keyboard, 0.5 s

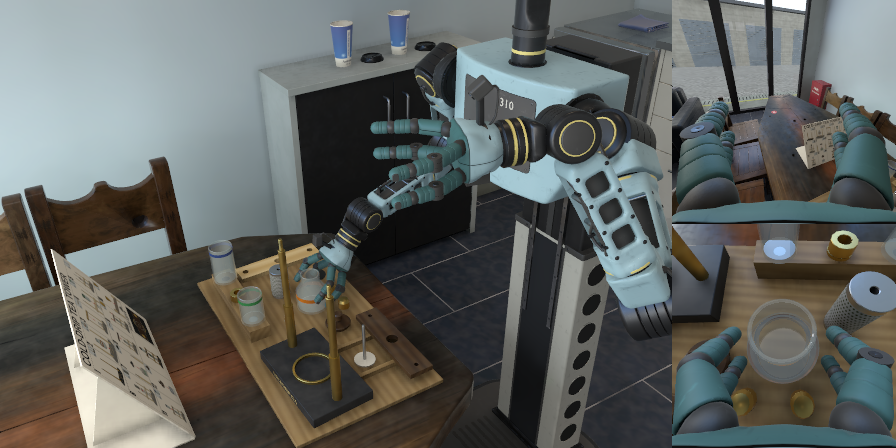R -109 938 1265, -60 72 -35, -50 0 86, 88, tips 19 -52 131, 19 52 131, -19 52 131, -19 -52 131. L 48 347 723, -99 7 -11, -11 -2 99, 112, tips 19 66 131, 19 -66 131, -19 -66 131, -19 66 131. Base. Camera 992, -3 51 86, 100 6 0

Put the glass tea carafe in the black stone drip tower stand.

R> a1 f3 s1 x15 thumb 0 10 0 index 0 -11 0 middle 0 -11 0 ring 0 9 0
